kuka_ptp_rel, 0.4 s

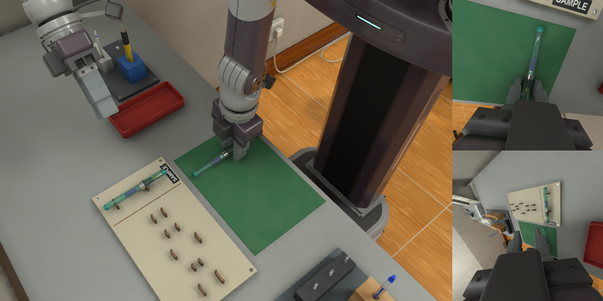R joints 12 62 0 88 55 55 -54, 515 -137 196, 1 68 -73, -1 -73 -68, 28. L joints -41 51 47 77 51 3 -10, 314 -45 16, 1 -6 -100, 1 -100 6, 28. Torso joints 821. Base. Camera 644 347 721, -36 -46 -81, -78 62 0

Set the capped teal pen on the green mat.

L: PTP_REL {A1 0.32, A2 -1.76, A3 -1.69, A4 3.39, A5 -0.67, A6 0.06, A7 0.35}
